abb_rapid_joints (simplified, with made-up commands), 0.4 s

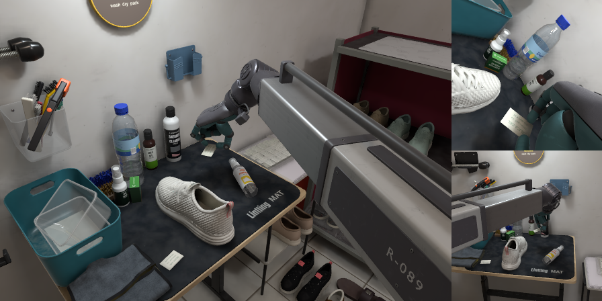R joints -15 89 231 31 -66 -67, 771 294 820, 9 -3 -100, 29 96 0, 4, tips 18 29 104, 18 65 105, 7 33 73, -8 29 67, -17 31 59. Torso joints 540. Camera 36 264 1283, 84 -1 -54, 0 -100 2
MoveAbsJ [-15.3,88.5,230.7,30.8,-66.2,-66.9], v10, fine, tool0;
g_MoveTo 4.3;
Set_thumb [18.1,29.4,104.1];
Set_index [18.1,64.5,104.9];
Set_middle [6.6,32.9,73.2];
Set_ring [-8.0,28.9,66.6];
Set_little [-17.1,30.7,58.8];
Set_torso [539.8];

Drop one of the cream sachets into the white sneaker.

MoveAbsJ [-15.8,89.6,199.4,36.9,-80.1,-91.0], v400, fine, tool0;
g_MoveTo 0.0;
Set_thumb [18.1,31.8,103.0];
Set_index [18.8,60.3,103.2];
Set_middle [6.6,33.0,73.2];
Set_ring [-8.2,28.9,64.8];
Set_little [-15.9,31.0,60.4];
